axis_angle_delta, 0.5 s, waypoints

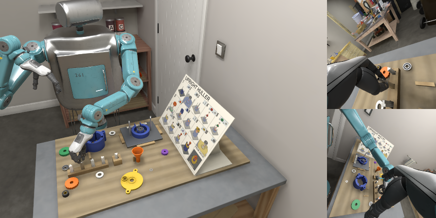R 370 -180 359, 0 0 -100, 50 87 0, 96, tips 15 -12 123, 21 106 124, 4 106 125. L 575 -90 90, 0 0 -100, -69 72 0, 0, tips 15 -35 124, 16 -56 125, 6 -44 67. Base. Camera 1422 11 881, -79 27 -55, 31 95 1

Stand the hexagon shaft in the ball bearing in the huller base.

right position: 0.0 0.0 0.0
left position: -0.1 0.1 5.1; rotation: -0.71 -0.70 -0.09 0.1; thumb: 0.1 -1.1 -0.4; index: 0.2 1.1 -0.4; middle: 0.0 0.0 -0.4
